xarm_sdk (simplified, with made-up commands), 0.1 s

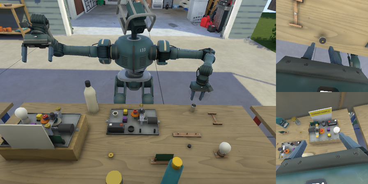R 426 -467 408, 72 7 -69, 10 -100 0, 110. L 353 416 114, 0 -1 -100, 0 -100 1, 46. Base. Camera 1108 22 743, -79 1 -61, 0 100 2
right.set_servo_cartesian([425.8, -467.4, 407.7, -179.7, -46.7, 5.3])
right.set_gripper_position(850)
left.set_servo_cartesian([353.2, 416.3, 113.8, 179.6, -0.3, 0.0])
left.set_gripper_position(358)
base.move(0.0, 0.0, 0.0)

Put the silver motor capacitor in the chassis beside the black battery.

left.set_servo_cartesian([355.3, 415.4, 95.8, 179.8, -0.2, 0.0])
base.move(0.1, 0.1, 0.0)
